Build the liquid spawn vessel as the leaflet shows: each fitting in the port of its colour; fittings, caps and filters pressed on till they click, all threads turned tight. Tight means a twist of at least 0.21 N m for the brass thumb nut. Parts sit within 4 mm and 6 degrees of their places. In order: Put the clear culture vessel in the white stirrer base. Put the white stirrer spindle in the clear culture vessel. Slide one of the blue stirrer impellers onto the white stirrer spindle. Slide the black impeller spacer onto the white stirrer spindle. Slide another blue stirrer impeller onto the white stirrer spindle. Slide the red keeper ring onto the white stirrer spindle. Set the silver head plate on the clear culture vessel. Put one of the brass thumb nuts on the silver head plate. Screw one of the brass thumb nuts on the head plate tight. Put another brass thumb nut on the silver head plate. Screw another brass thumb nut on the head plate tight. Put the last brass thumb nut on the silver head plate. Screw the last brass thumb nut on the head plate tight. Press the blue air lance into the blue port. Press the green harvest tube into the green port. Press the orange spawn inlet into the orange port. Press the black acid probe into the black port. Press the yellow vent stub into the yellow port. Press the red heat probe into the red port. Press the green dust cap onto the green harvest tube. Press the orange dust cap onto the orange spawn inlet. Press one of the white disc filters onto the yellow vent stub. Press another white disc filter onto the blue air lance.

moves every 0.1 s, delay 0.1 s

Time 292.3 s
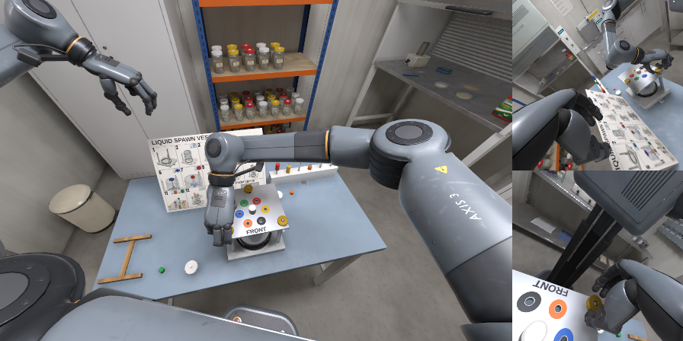C549 R483619302500600494521494402034t517521623i526573625m506572624r487540566e552551303 L418566364500600500402500482040t516482623i526425625m506425625r487460567e386538280 E510548

R500500500502442499500
R500500500502442500500e459478491
R500500501502443500500
R500500501502443500500
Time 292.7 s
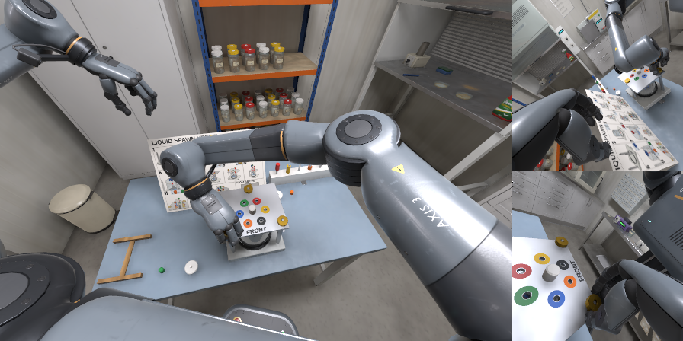C549 R483619302503600496582495443034t517521623i526573625m506572624r487540566e535543299 L418566364500600500402500482040t516482623i526425625m506425625r487460567e386538280 E510548

R500500501502443500500
R500500500501442500500e493476494
R500500500501443500500
R500500500500444500500
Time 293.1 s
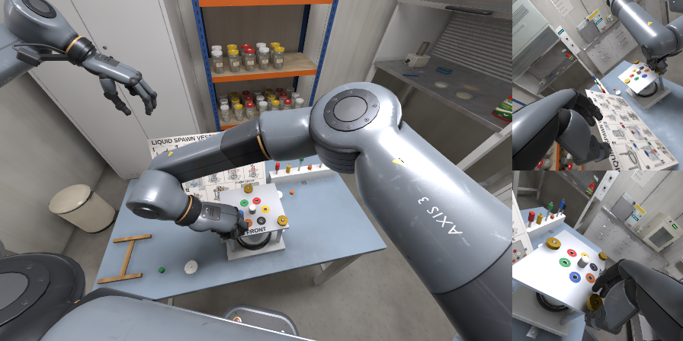C549 R482619302505600502593495537034t517521623i526573625m506572624r487540566e532533297 L418566364500600500402500482040t516482623i526425625m506425625r487460567e386538280 E510548

R501500499500444500500e516476499
R501500499500444500500e525481502
R500500499500444501500
R500499499500444501500
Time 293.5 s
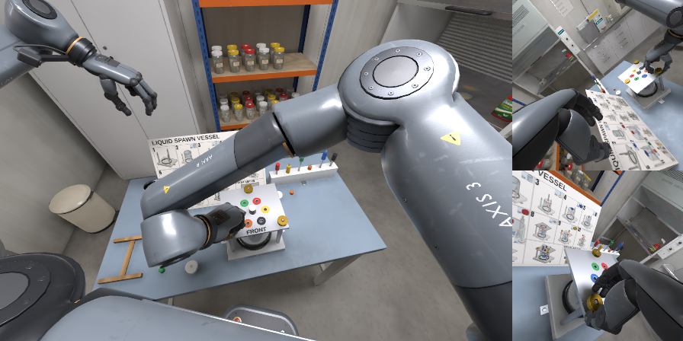C549 R482619302502600505543494590034t517521623i526573625m506572624r487540566e542523297 L418567364500600500402500482040t516482623i526425625m506425625r487460567e386538280 E510548

R501499499500444500500
R501500499500443500500
R501500499499444501500
R502500500499445501500e540483488
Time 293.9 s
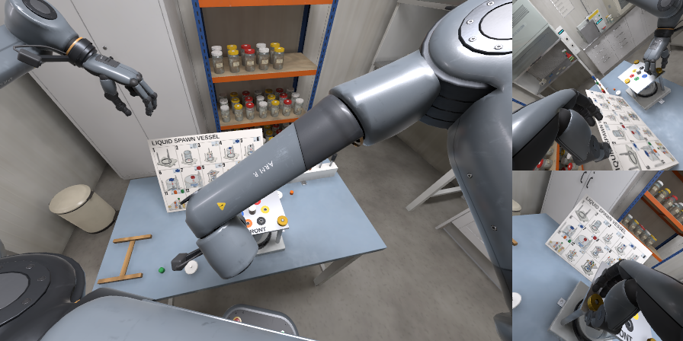C549 R482619302498600505459494591034t517521623i526573625m506572624r487540566e561515295 L418567364500600500402500482040t516482623i526425625m506425625r487460567e386538280 E510548

R502499500500461501500
R501499501500484501500
hold
hold
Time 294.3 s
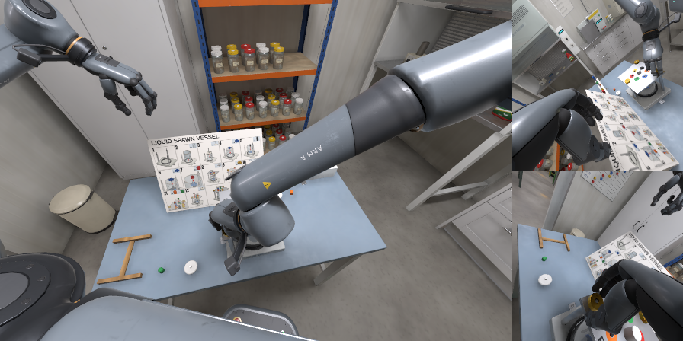C549 R482619301496600504422494563034t517522623i526573625m506572624r487540566e566511292 L418566364500600500402500482040t516482623i526425625m506425625r487460567e386538280 E510548

hold
hold
Rt500503500i500495499m500496500
Rt500504500i499494499m500495500
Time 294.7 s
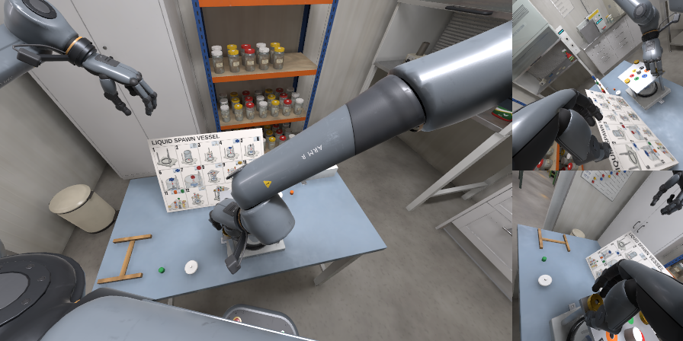C549 R482619302496600504423494563034t517522623i526572625m506572624r487540566e566511292 L418566364500600500402500482040t516482623i526425625m506425625r487460567e386538280 E510548

Rt500504500m500495500
Rt500504500i500496500m500495500
Rm500495500
Rt500499500i500497500m500501500
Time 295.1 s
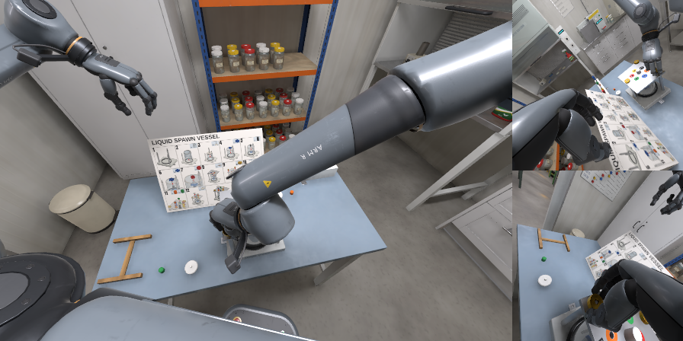C549 R482619302495600504423494563024t517526624i525566625m506567625r487540566e567511292 L418566364500600500402500482040t516482623i526425625m506425625r487460567e386538280 E510548

Rt500506499i500498500m500497499
Rt501519495i499493498m500491496r500500498
R501500499500501500500t502523493i499490497m500488495r500500497
R501500500500502500500
R500500500500504500500t502521493i499488496m500487495r500500497
